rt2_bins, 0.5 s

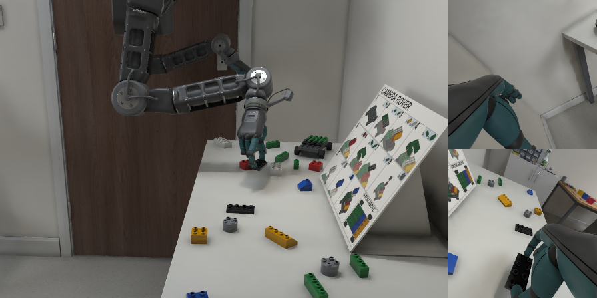R 320 -458 62, 11 -7 -99, -44 -90 2, 35, tips 15 13 114, 15 81 115, 6 44 64, -10 42 57. L 360 232 121, 1 0 -100, -100 0 -1, 96, tips 15 12 123, 21 -106 124, 4 -106 125, -13 -107 122. Base. Camera 158 -1616 449, 6 96 -29, 100 -6 1

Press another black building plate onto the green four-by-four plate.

0 163 172 131 131 132 199 203 128 128 128 128 129 128 128 128 129 128 128 129 128 128 128 128 128 128 0 128 128 128 128 128 128 128 128 128 128 128 128 128 128 128
